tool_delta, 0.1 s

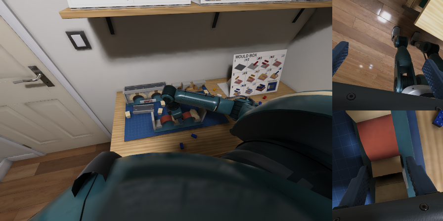R 80 525 384, 33 94 7, 19 1 -98, 53. L -390 216 31, 0 100 0, 90 0 44, 110. Base. Head -26 50. Camera 1409, 0 77 64, 100 0 0

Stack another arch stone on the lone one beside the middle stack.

R510499474499498501500 L500500500 B500500500 E500499
